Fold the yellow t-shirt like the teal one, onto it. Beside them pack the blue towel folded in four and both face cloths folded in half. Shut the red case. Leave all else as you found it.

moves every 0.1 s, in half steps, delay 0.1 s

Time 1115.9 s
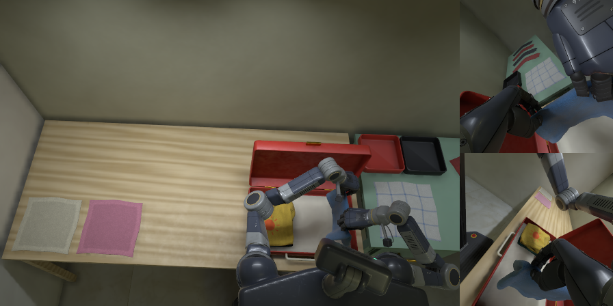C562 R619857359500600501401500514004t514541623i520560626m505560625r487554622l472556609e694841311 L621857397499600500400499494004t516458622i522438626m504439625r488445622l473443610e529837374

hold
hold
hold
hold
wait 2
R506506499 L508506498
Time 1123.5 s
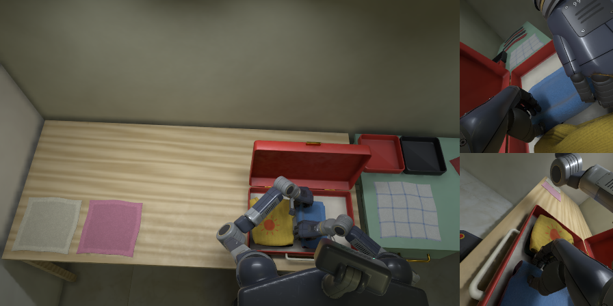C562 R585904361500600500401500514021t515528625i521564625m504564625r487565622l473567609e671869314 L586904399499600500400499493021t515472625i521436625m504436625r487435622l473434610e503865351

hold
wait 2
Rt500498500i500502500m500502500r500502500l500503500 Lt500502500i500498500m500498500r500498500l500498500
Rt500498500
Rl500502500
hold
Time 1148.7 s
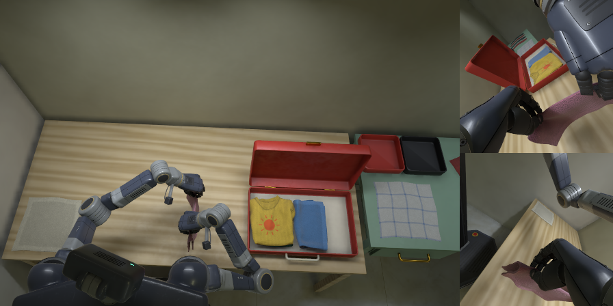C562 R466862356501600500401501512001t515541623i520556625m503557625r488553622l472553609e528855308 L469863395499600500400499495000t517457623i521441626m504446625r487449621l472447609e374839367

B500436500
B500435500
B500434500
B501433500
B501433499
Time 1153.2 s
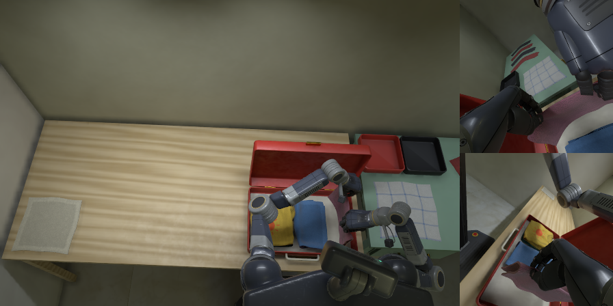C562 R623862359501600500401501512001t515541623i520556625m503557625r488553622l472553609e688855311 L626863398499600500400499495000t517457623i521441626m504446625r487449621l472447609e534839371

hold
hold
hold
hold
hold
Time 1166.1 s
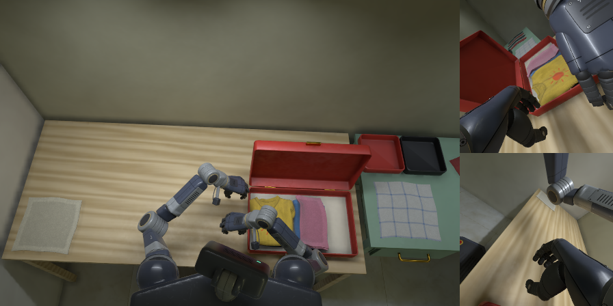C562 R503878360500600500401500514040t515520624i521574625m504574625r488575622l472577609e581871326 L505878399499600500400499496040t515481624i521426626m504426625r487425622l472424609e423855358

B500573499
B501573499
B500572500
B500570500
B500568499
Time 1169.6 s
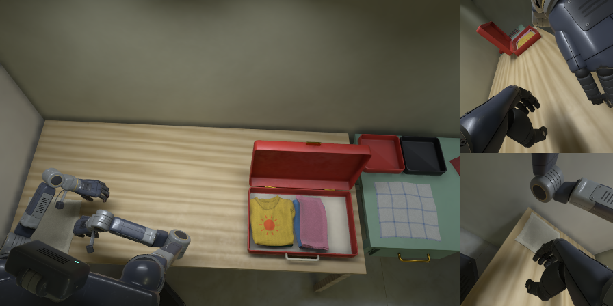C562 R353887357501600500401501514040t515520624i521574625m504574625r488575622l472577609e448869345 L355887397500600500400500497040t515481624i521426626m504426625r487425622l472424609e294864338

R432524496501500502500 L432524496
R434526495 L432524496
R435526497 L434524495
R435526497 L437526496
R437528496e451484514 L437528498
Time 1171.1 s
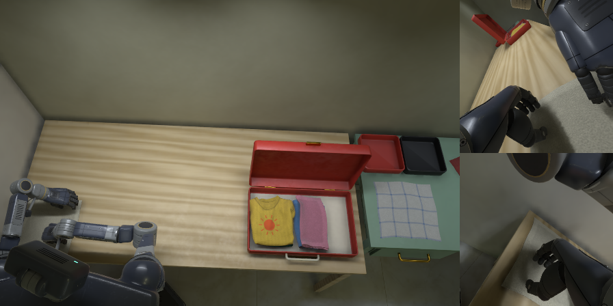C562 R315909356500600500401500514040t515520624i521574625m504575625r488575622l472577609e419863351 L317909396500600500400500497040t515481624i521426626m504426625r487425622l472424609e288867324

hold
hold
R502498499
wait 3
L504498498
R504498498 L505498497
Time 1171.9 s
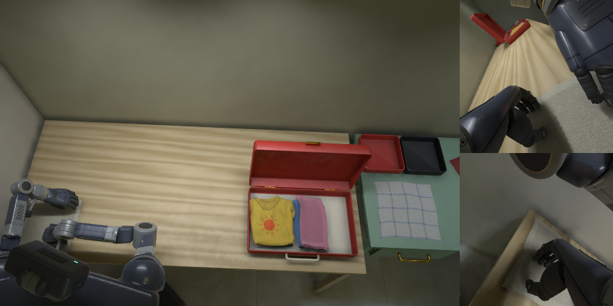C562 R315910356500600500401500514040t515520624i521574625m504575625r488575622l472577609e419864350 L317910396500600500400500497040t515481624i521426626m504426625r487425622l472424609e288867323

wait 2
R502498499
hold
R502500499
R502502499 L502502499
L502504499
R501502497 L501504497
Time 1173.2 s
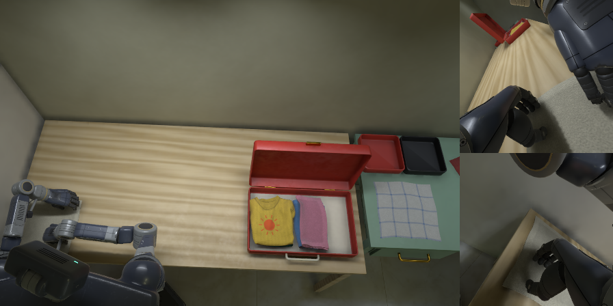C562 R315911356500600500401500514040t515520624i521574625m504574625r488575622l472577609e419864350 L317912396500600500400500497040t515481624i521426626m504426625r487425622l472424609e288868323

Rt500500501
hold
Li499499500
Rt500499500
R505500497 L505504497t500499501m500499501
R513502499 L512504497
R521502497 L521504497i500499500
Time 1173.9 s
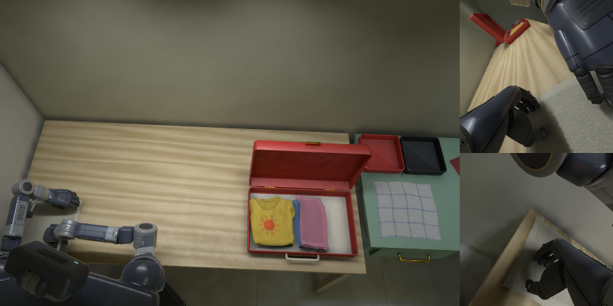C562 R315911356500600500401500514040t515520624i521574625m504575625r488575622l472577609e419864350 L317912396500600500400500497040t515482625i520426625m504427625r487425622l472424609e288868323

R527502496 L530504497
R531502496 L533504496m500497500
R532502498 L533504496t500498499
R531504496t500498500 L531504496i501498500
R531504496 L531504496t500498499
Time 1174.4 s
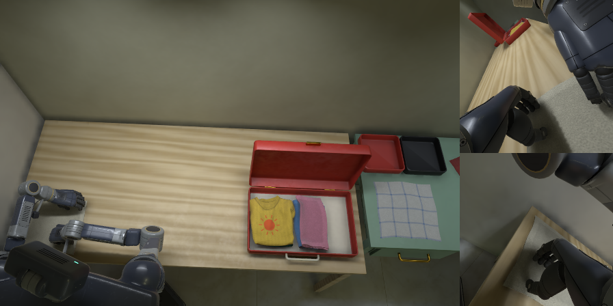C562 R322912356500600500401500514039t515520624i521575625m504575625r488575622l472577609e425867348 L324912396500600500400500497040t515481625i521427625m504426625r487425622l472424609e290869323

R531502496m500499501 L533504496
R531504496 L534504497i500497501m501498501
R534504497 L534504497
R534504497t501498501i500499501 L533504496
R531504496 L533504496m500498501
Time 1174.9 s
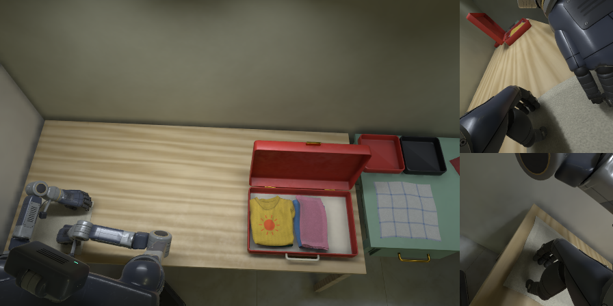C562 R330912355500600501401500514040t515520624i521575625m504574626r488575622l472577609e432870345 L332912395500600500400500496040t515480624i521426625m505425625r487425622l472424609e293870324

R531504496t500497501 L531504496
R533504496 L531504496m499498501
R533504496t500497500m500500499 L534504497
R531504496i500500499 L533504496
R530504497 L530504497
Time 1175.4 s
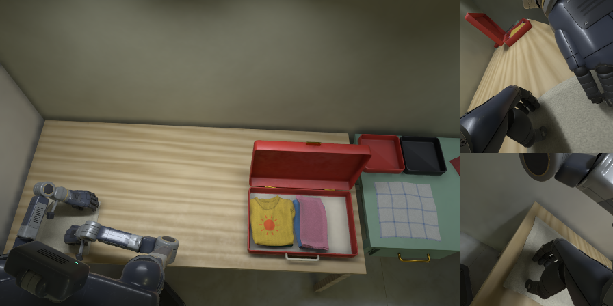C562 R338912355500600501401500514040t515519625i521574626m504574625r488575622l472577609e439873340 L340912395500600500400500496040t515480624i521426626m504425625r487425622l472424609e295872325

R523504498 L525504497t500499501
R518504496 L519504498
R514504496 L514504496
hold
R504502498 Lt500500499i500499500m500499501
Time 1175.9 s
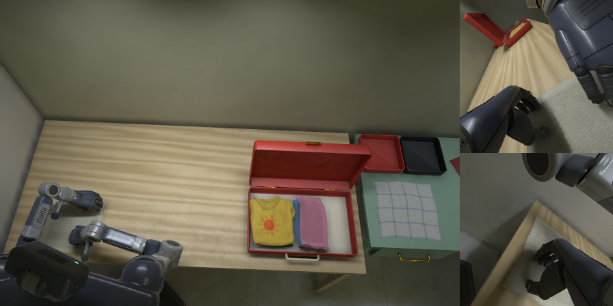C562 R342912355500600500401500514040t515519624i521574625m504574625r488575622l472577609e443875336 L344912395500600500400500496040t515480625i521425626m504425625r487425622l472424609e297872325

Ri500501500 L504504498
hold
R502500499 L504502498
R502496499498498501500m500500501 L502496499
R502490499t501498500 L501490497
R500484500500498500500 L501486497498502501500m500498500
R491482500m500501500r500501500l500501500 L496484500t500501500l500499500
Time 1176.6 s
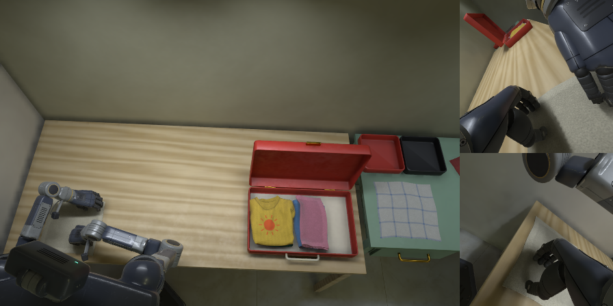C562 R343911355500600499401500513042t515518625i521575625m504575626r488575622l472577609e443875337 L344911395500600500400500497041t515481624i521425626m504425626r487425622l472424609e297872326

R483486501500498500500t500501500 L485484500m500500499
R470488503t499500500i500501500m500502499r500502500l500502500 L470486501t500502500i500499500m500500499r500498500l500498500
R458490504 L457488502
R451494503 L451494503r500499500
R450500501 L451500503
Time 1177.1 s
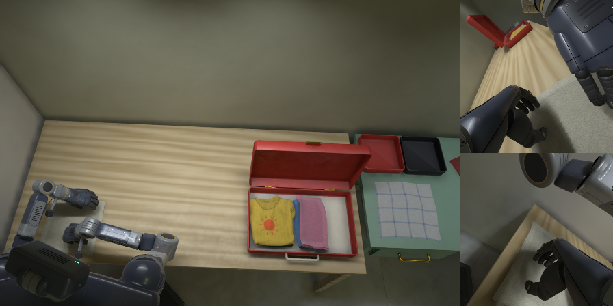C562 R336907356500600499401501512043t515518625i521575625m504576625r487577622l472578609e437871343 L338907395500600499400500498043t515482624i521424626m504424625r487423622l472422609e294870326

R453504500501500502500 L454504501
R462506498 L461508501
R473508499 L473510499
R487512500 L486510498
R496512500 L495510498
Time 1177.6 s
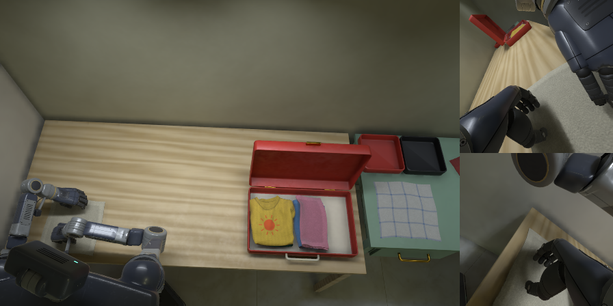C562 R324909356500600500401500511044t515518625i521576625m504577625r487577622l472579609e427868348 L327909396500600499400500497043t515482624i521424626m504424625r487423622l472421609e292869325

R500508500 L499508498
R501504497 L502506499
hold
hold
hold
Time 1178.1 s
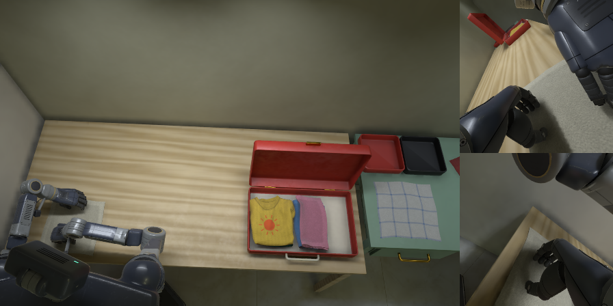C562 R323911356500600500401500512044t515518625i521576625m504577625r487577622l472579609e426868347 L325911396500600499400500498043t515482624i521424626m504424625r487423622l472421609e292869325

R502500499 L501500497
R502502499 L501502497
R502504499 L501504497
L504506498
R503502497 L504506498
L501508497
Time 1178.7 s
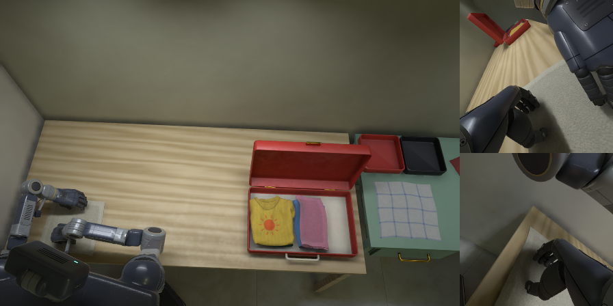C562 R323911356500600500401500512044t515518625i521576625m504577625r487577622l472579609e426868347 L326912396500600499400500497043t515483624i521424625m504424625r487423622l472421609e292870325

R502504499
L501506497t500500501m500499501
R502504499t501500500m500499501
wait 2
Ri500501501
hold
L501506497
hold
Rt500502500i500499500m500498500r500498500l500498500 Lt500496499i500502500m500501500r500506500l500506500
R502506499 Lt501491499i500504500m500502500
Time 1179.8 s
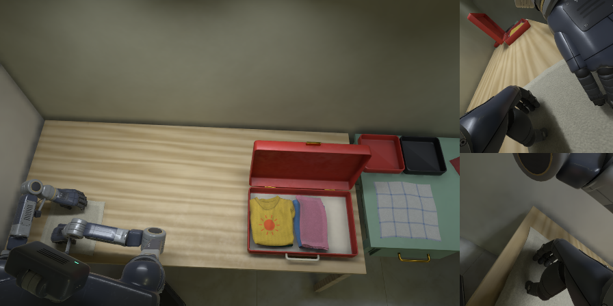C562 R323912356499600500401499511043t515517624i521576626m504576626r487577622l472579609e427868347 L326912396500600500400500497043t515482625i521424625m504424625r487423622l472421609e292870325

Rt501503500 L501504497t501489498i500505499
Rm500498500 Lm500503500r500502500l500502500
Rt500504499i500496499r500494500l500494500 L501506497t500491498i500507499m500504499r500503500l500503500
Rt501510499i500493499m500497499r500493500l500493500 Lt500494499i500505500
Rt501516497i500490498m500495499 Lt500497500r500502500l500502500
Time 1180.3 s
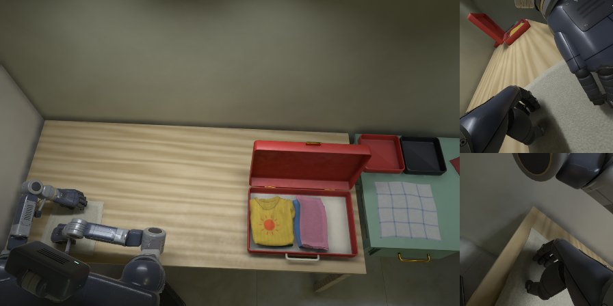C562 R323912356499600500401499511040t515519624i521574626m504574626r487573622l472575609e426868347 L326912396500600500400500498028t516471623i521429625m504427624r487430622l472428609e292870325

Rr500497500l500497500 Lt500501501i500501500m500501501r500502500l500502500
Rt501512497i500492498m500495499r500497500l500497500 Lt499501501i500502500m500502501r500502500l500502500
Rt500504500i500496500r500496500l500496500 Lt499501501r500503500l500502500
R503504497t500499501m500498500r500496500 Lt499502500l500502500
R503506497t499496502i500500501m500499501r500497500l500497500 Lt499503500r500502500l500502500
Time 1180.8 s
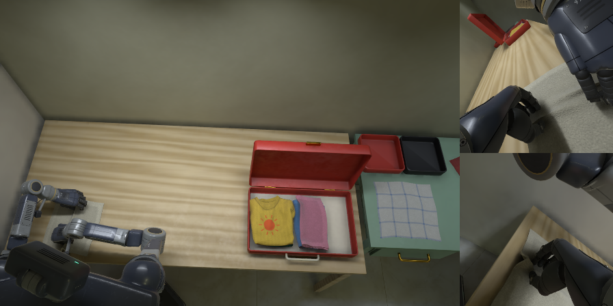C562 R323912356499600500401499512015t516536621i521563624m504568624r488566622l472568609e426868347 L326912396501600500400501498023t516469623i521431625m504430625r487434622l472432609e292870325

Rt499496501m500498501r500497500l500497500 Lt499503501i500501500m500501500
Rt500495502 Lt499503501
Lt500498500i500503500m500502500
Rt500495501i500503500m500501500r500503500l500503500 Lt500496499
R504506498t500495501i500503501m500500501r500505500l501504500 Lt500491498i500506499m500503500
Rt500495501i500503501l501505500 Lt501487496i500509498m500505499r500501500l500501500
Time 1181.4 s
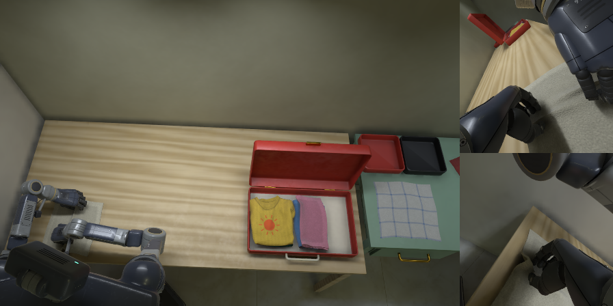C562 R323912356499600500401499512018t515532623i521564624m504566625r488563622l472565609e427868347 L326912396500600500400500498022t516469623i521432625m504432625r487436622l472434609e292870325

Rt500499501m500501501r500498500l500498500 Lt502482494i499512497m500507499l500502500
Rt500506499i500498500m500499500r500496500l500496500 Lt501486495r500502500l500502500
R504506498t501512497i500495499m500497499 Lt500492497m500504499r500503500l500503500
Rr500498500l500498500 L500504500t500496499i500505499m500502500r500503500
R503504497t502513496i500493498m500495499r500498500 Li500506499m500502500l500503500
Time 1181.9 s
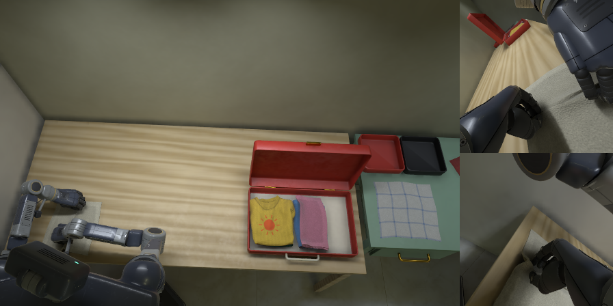C562 R323912356499600500401499511011t515537622i521562625m504565625r488562622l473564609e427868347 L326912396500600499400500498003t517457620i520439624m504438623r487439622l472437609e292870325

R503504497l500499500 Lr500502500
Rt502517493i499489496m500494498r500498500l500498500 Lt500490496i500509497m500504499r500502500
R502506499l500498500 Ll500501500
Rt502513495i500490497r500498500l500498500 L499506498t500491497
Rt503511496i500491498m500497500 Lr500501500l500501500
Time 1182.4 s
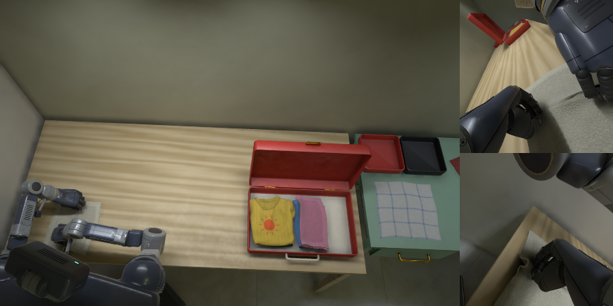C562 R323912356499600500401499512002t515543621i520560624m504561623r488559622l472561609e426868347 L326912396500600499400500498001t517457620i521439624m504441623r487442622l472439609e292870325

Rt503516493i500488496m501496499l500499500 Lt501485493i499512496m501504499l501501500
Ri499487496m501495499r500499500l500499500 Li499513496r500501500l501501500
R503508497t504520490i499486495m500494498r500499500l500498500 L500504500t501482491i500515495m500505498r500501500l500501500
Rt504521490i499485495r500499500 Lt502481491m500505498l500501500
R504506498t504522489i500485494m500493498r500498500 Lt501480490i499516494r500501500l500501500
Ri500484494l500499500 Lt501480490m500505498r500501500l500501500
Rt504522489 Lr500502500l500501500
Rr500499500 L502506499t502480490i500517494l500501500
Rt504523489m501493497l500499500 Ll500501500
Lt502479490
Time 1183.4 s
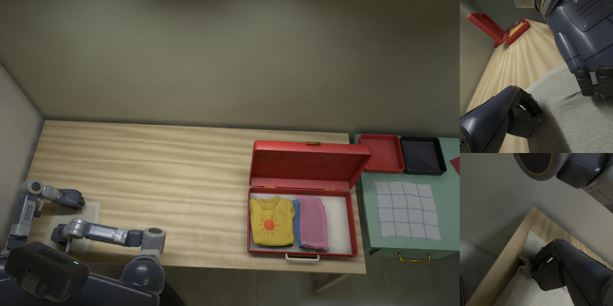C562 R323912356499600500401499512001t515544622i521560625m504560624r488556622l472557609e427868347 L326912396500600499400500497000t518456621i521440625m504443623r487445622l472443609e292870325

R503506497i499483494m500492497r500499500 Lm501505499l500501500
hold
Rt504523488 L501506497i499518493m500506498r500501500l500501500
R502506499i500482493r500499500l500499500 Lt501478489
Rt504524488 Ll500501500
Rm501492497 Lr500501500
Lm501506498
R503502497 L501502497
R503496497 L501494497
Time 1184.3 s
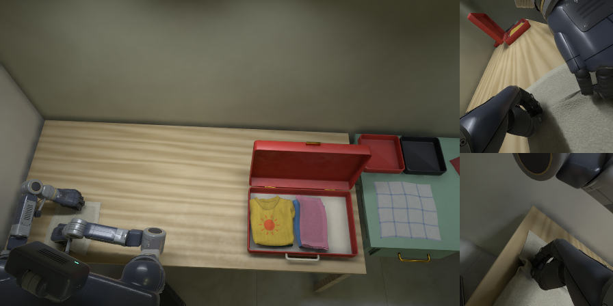C562 R323912356499600500401499512001t515544622i521559625m504559625r487555622l472556609e426868347 L326912396500600499400500497000t518455621i523440625m504444624r487447622l472444609e292870325

R502484499r500499500 L502484499i497519493m500506497l500501500
R502472499 L504472498
R503464497 L504464498t501477488r500501500
R503462497m500491496 L503460497
R502460499 L502460499503502501500
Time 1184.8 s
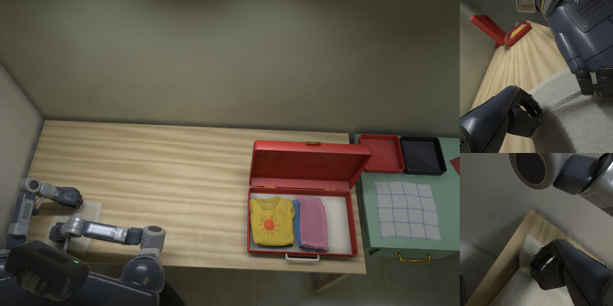C562 R323906356500600500401500512001t515544622i521559625m504560625r487554622l472556609e426867348 L326906396500600499400500498000t517456622i521441625m504445624r487447622l472445609e291869325

R502460499499500498500 L502460499
R501458497 L504460498500500500500m500506498
R501458497 L503458497
R501456497 L504454498
R504452498 L504452498l500501500
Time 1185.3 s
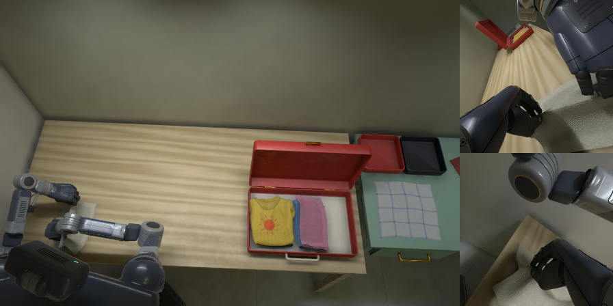C562 R323896356501600499401501512001t515544622i521559625m503559625r488554622l472556609e424864351 L326896396500600500400500498000t517456622i521441626m504445624r487448622l472445609e289867328

R506450499 L505450497t502476488i499519492
R506448499e494478520 L507448497e486480517
R505450497e494476520 L508450498r500501500e484478518
R508452498 L508452498i499520492m501506497
R513454499 L513454499
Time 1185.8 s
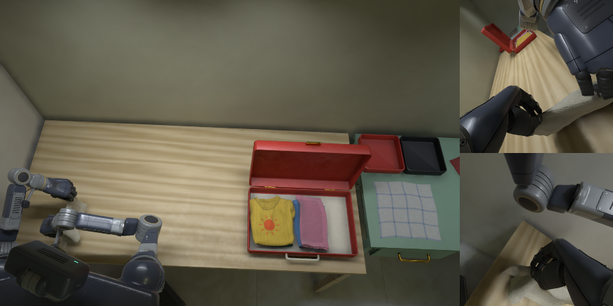C562 R324881356500600499401501512001t515544622i521559625m503559625r488554622l472556609e423859356 L327881396500600500400500498000t516455622i520440626m504445624r487448622l472446609e286862332

R521454497 L519454498e482472519
R531454496 L531456496e481468522
R543456498 L543456498e495476527
R552460498 L554460497e508484532
R559466499 L561466498e513486532
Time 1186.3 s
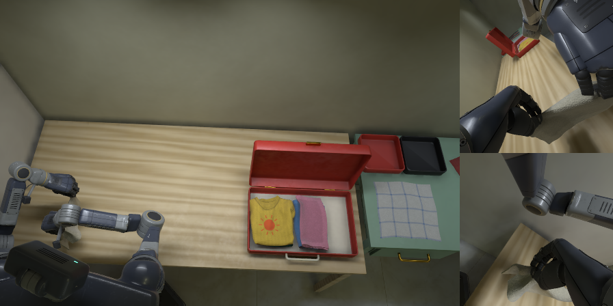C562 R331870356500600499401500512001t515544622i521559625m503559625r488554622l472556609e425856359 L333870396500600500400500498000t516455622i519440626m504446624r487449622l472446609e283856338

R561474498 L563476497
R563484497 L563484497
R567490497 L567488497
R572492498 L572490498
R576492498 L576492498
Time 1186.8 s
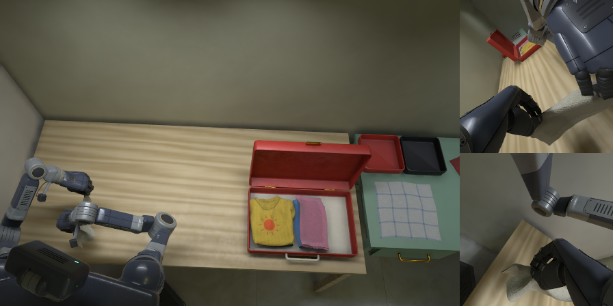C562 R349864356500600500401500512001t515544622i521559625m503559625r488554622l472556609e436858358 L352864396500600500400500498000t516455622i519440626m504446624r487449622l472446609e288853346

R581492498e558514477 L581494498
R583492499e560514472 L583494499
R585494498e557518467 L585494498
R584496496 L586496495
R584496496 L584496496
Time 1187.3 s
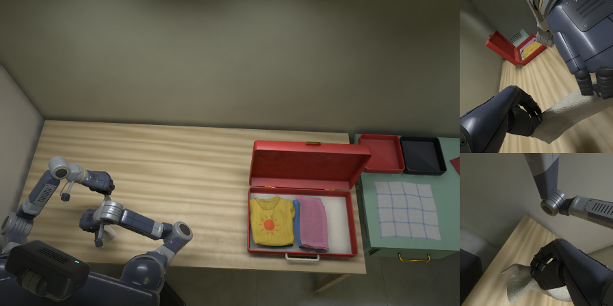C562 R370862357500600500401500512001t515544622i521559625m503559625r488554622l472556609e451863350 L372862396499600500400499498000t516455622i519440626m504446624r487449622l472446609e298851355

R582496497e555512457 L582496497
R581498498e569498459 L581498498
R579500499e578486459 L580500496
R578500497e581480456 L579500494
R578498497e569486450 L577500495
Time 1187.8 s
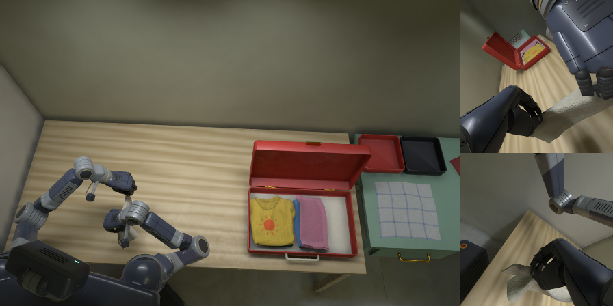C562 R394862356500600500401500512001t515544622i521559625m503559625r488554622l472556609e468865338 L397862396499600500400499498000t516455622i519440626m504446624r487449622l472446609e312847363

R578498497e562486443 L577498495
R577500495e564478437 L577498495
R577500495e560474435 L577498495
R573498497e552476436 L573500495
R567498497e541474441 L566498496
